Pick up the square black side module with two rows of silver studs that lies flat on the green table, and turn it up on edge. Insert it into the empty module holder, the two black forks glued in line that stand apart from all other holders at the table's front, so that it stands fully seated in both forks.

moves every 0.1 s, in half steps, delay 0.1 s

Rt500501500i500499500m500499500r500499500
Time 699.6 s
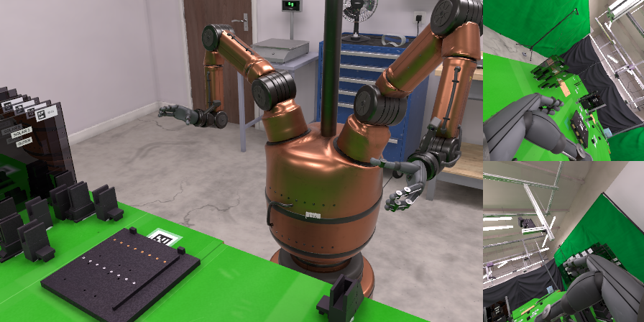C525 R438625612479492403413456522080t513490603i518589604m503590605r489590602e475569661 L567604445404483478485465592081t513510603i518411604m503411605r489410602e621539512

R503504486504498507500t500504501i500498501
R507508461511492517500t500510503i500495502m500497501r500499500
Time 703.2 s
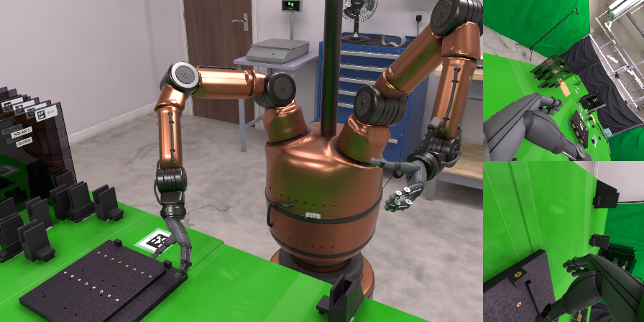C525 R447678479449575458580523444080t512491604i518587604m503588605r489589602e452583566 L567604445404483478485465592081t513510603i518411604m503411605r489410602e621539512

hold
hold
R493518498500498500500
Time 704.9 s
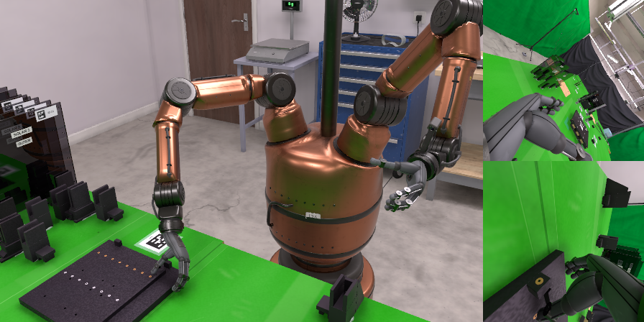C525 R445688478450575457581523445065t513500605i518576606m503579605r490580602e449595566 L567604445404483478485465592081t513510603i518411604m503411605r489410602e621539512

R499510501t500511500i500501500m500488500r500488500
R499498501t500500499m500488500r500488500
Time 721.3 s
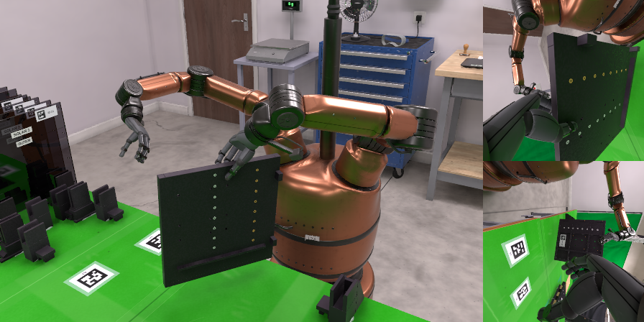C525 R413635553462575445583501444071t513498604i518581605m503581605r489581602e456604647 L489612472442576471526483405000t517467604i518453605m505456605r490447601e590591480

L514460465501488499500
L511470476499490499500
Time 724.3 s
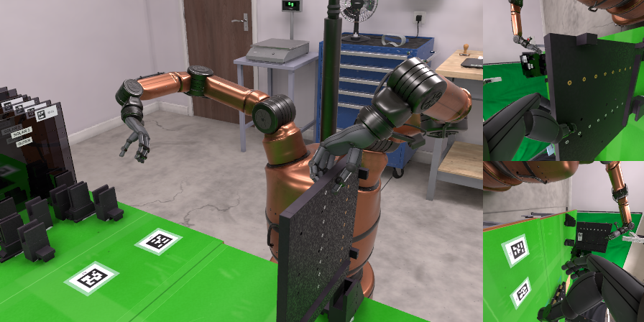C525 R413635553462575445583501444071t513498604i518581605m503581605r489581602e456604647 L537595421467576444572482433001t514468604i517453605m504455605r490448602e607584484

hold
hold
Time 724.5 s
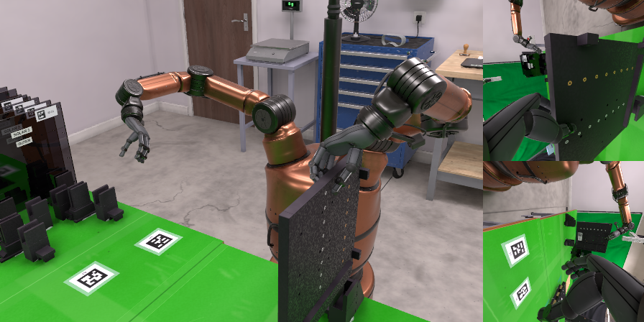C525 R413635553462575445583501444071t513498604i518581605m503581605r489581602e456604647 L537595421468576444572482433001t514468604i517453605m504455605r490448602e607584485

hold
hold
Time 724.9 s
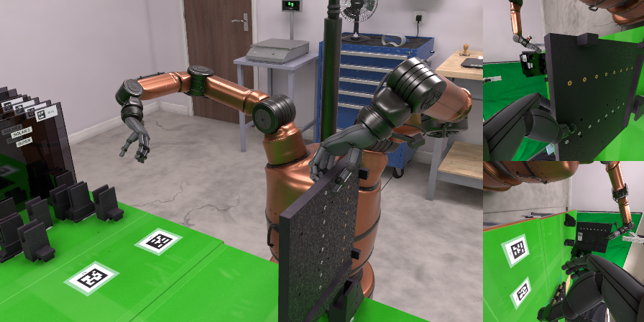C525 R413635553462575445583501444071t513498604i518581605m503581605r489581602e456604647 L537595421468576444572482433001t514468604i517453605m504455605r490448602e607584485

hold
hold
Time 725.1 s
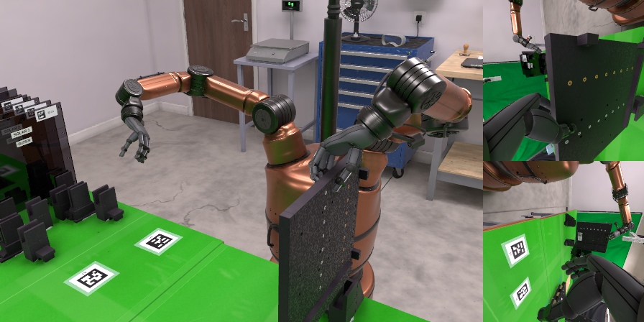C525 R413635553462575445583501444071t513498604i518581605m503581605r489581602e456604647 L537595421468576444572482433001t514468604i517453605m504455605r490448602e608584485

hold
hold
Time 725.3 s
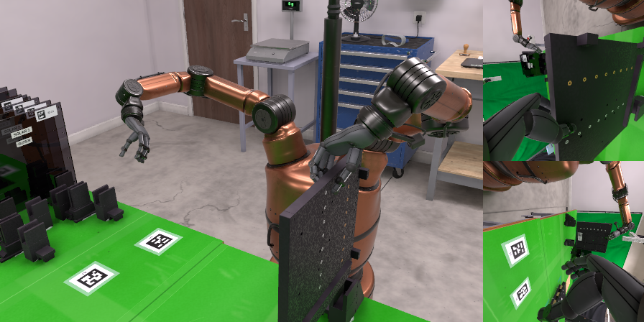C525 R413635553462575445583501444071t513498604i518581605m503581605r489581602e456604647 L537595422468576444572482433001t514468604i517453605m504455605r490448602e608584485

L501496504t495470482i499520490r501506497
L501498504
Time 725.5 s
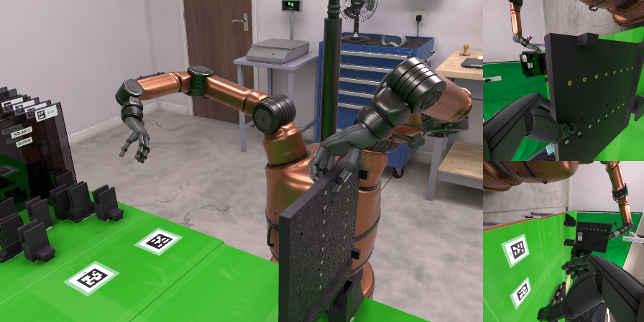C525 R413635553462575445583501444071t513498604i518581605m503581605r489581602e456604647 L537595422468576444572482433001t514468604i517453605m504455605r490448602e608584485

L504498504
L504500504t495469482i498518491m499506497r500505498
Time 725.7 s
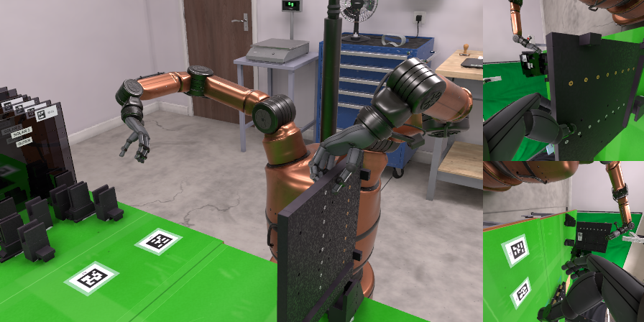C525 R413635553462575445583501444071t513498604i518581605m503581605r489581602e456604647 L537596422468576444572482433001t513468604i518454605m504456605r490447601e608584485

L504500504
L504500504
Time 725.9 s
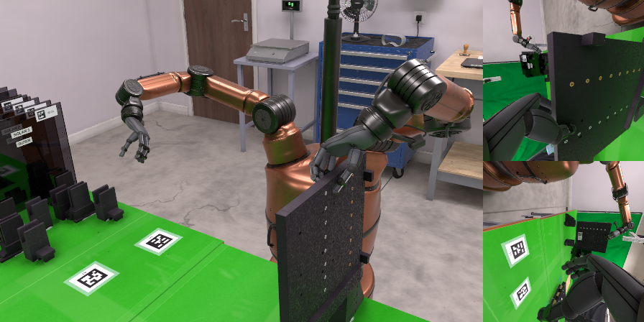C525 R413635553462575445583501444071t513498604i518581605m503581605r489581602e456604647 L537596422468576444572482433001t513468604i518454605m503455605r490446601e609584485

Li498517492m501505498
L503498503
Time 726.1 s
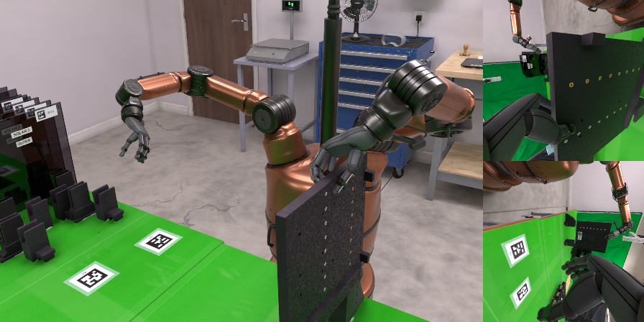C525 R413635553462575445583501444071t513498604i518581605m503581605r489581602e456604647 L538597422468576444572482433001t512468604i518454605m502455605r490446601e610584485

hold
L503496503500498500500t497469483i499519491
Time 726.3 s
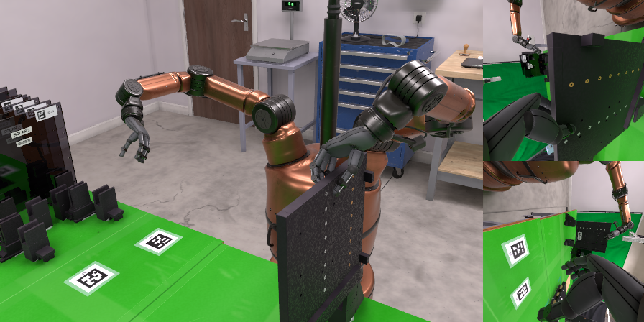C525 R413635553462575445583501444071t513498604i518581605m503581605r489581602e456604647 L538597422468576444572482433001t512468604i517454605m503455606r490446601e610584485

hold
hold
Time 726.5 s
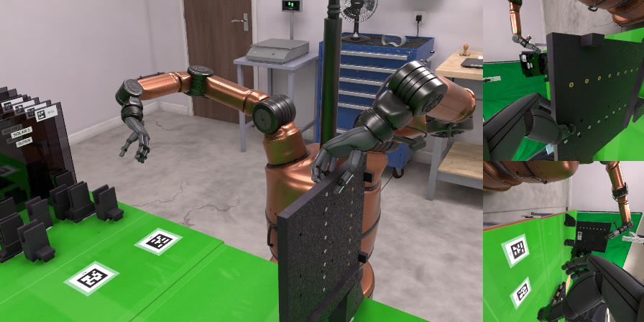C525 R413635553462575445583501444071t513498604i518581605m503581605r489581602e456604647 L538597422468576444573482434001t512468604i517454605m503455606r490446601e610584485

hold
L500496503
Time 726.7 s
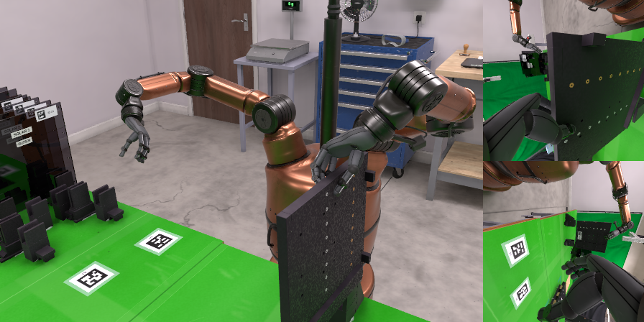C525 R413635553462575445583501444071t513498604i518581605m503581605r489581602e456604647 L538597422468576444573482434001t512468604i518454605m503455606r490446601e610584485

L498496504
L497496506500498500500
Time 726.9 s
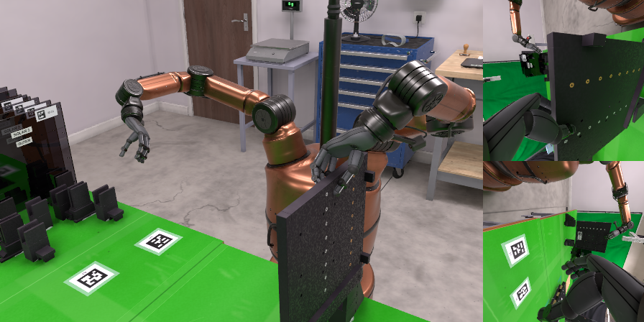C525 R413635553462575445583501444071t513498604i518581605m503581605r489581602e456604647 L538597422468576444573482434001t512468604i518454605m503455606r490446601e610584485

L498496507500496500500
L498498507500496500500
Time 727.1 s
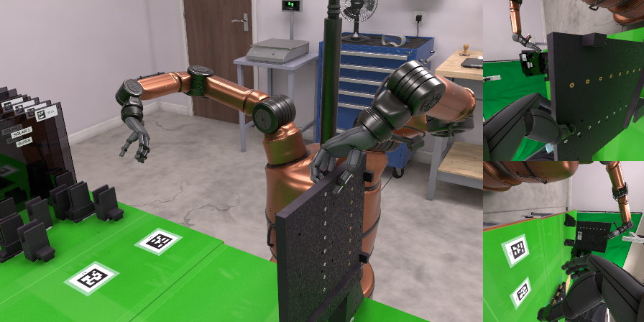C525 R413635553462575445583501444071t513498604i518581605m503581605r489581602e456604647 L537597423469576444574482435001t512468604i518454605m503455606r490446601e611584485

L497498508499494501500
L497498508
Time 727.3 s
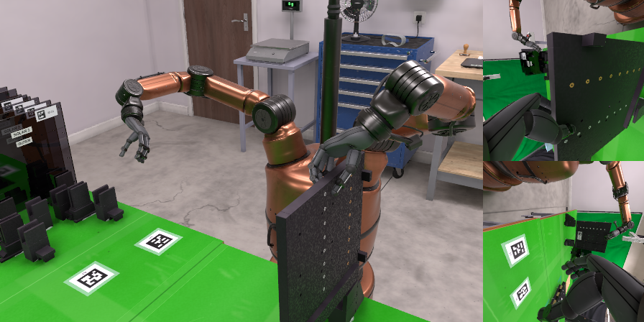C525 R413635553462575445583501444071t513498604i518581605m503581605r489581602e456604647 L537597423470576443575482436001t512468604i518454605m503455606r490446601e611584486

L498496507500496500500
L498496504
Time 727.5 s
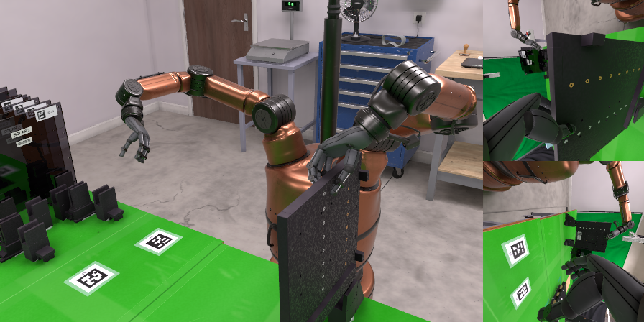C525 R413635553462575445583501444071t513498604i518581605m503581605r489581602e456604647 L537597424470576442576482437001t512468604i518454605m503455606r490446601e613583486

hold
L500496503
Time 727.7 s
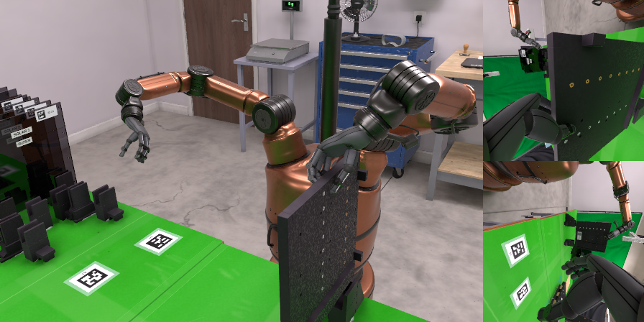C525 R413635553462575445583501444071t513498604i518581605m503581605r489581602e456604647 L537598424471576442576482438001t512468604i518454605m503455606r490446601e613583487

hold
hold
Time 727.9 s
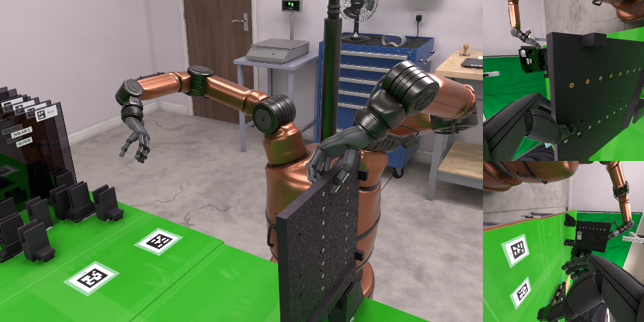C525 R413635553462575445583501444071t513498604i518581605m503581605r489581602e456604647 L537598424471576442576482438001t512468604i518454605m503455606r490446601e613583487

L500496503500498500500
hold
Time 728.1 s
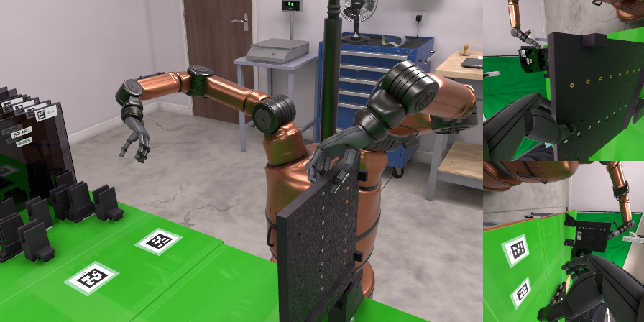C525 R413635553462575445583501444071t513498604i518581605m503581605r489581602e456604647 L536598424471576442577482438001t512468604i518454605m503455606r490446601e613583487

L500496503
L499498501
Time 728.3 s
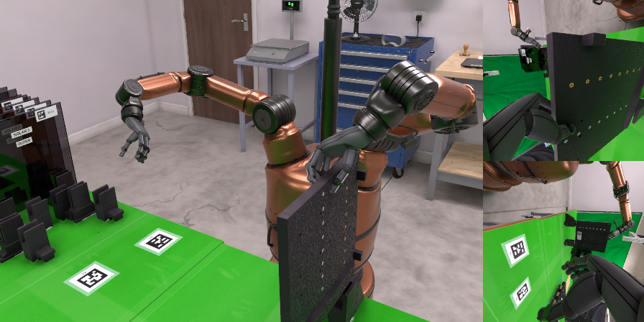C525 R413635553462575445583501444071t513498604i518581605m503581605r489581602e456604647 L536598424472576442577482439001t512468604i518454605m503455606r490446601e613583487

L497498503499498499500
L497498503
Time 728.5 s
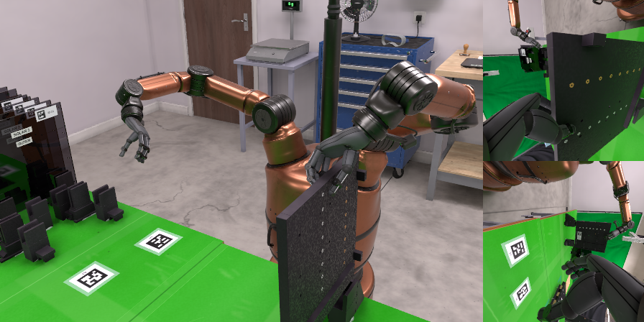C525 R413635553462575445583501444071t513498604i518581605m503581605r489581602e456604647 L536598424472576442577482439001t512468604i518454605m503455606r490446601e613583487

L497496503500498500500
L499498501
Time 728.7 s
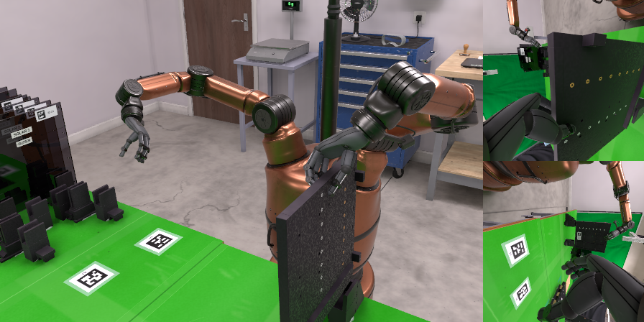C525 R413635553462575445583501444071t513498604i518581605m503581605r489581602e456604647 L536598424473576441578481440001t512468604i518454605m503455606r490446601e613583487

L499498501499498501500
hold
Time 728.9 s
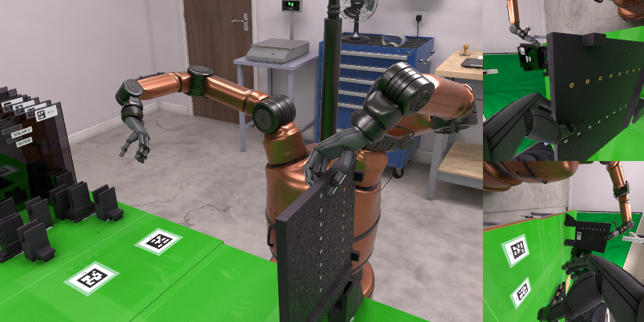C525 R413635553462575445583501444071t513498604i518581605m503581605r489581602e456604647 L535598424473576441578482440001t512468604i518454605m503455606r490446601e613583487

hold
Lr501507497
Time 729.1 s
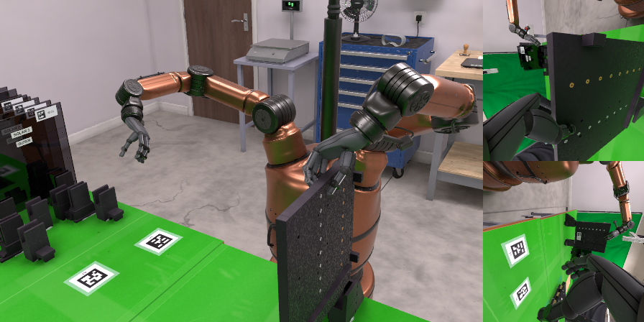C525 R413635553462575445583501444071t513498604i518581605m503581605r489581602e456604647 L535598424473576441578482441001t512468604i518454605m503455606r490446601e613583487

hold
hold
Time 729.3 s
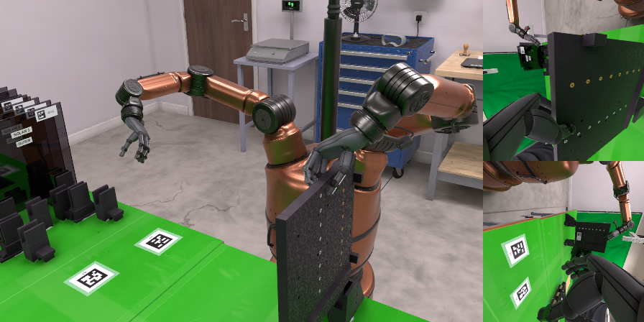C525 R413635553462575445583501444071t513498604i518581605m503581605r489581602e456604647 L535598424473576441578482441001t512468604i518454605m503455606r490446601e613583487

hold
L501498501
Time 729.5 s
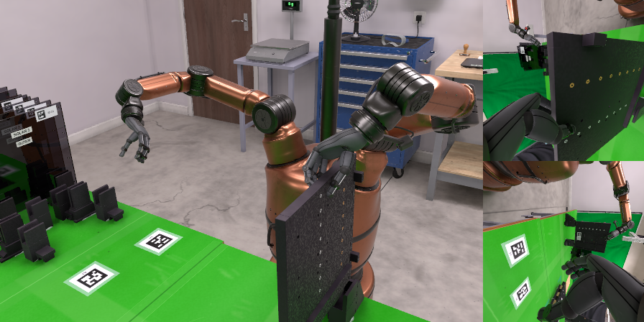C525 R413635553462575445583501444071t513498604i518581605m503581605r489581602e456604647 L535598424473576441578482441001t512468604i518454605m503455606r490446601e613583487

hold
L501500501
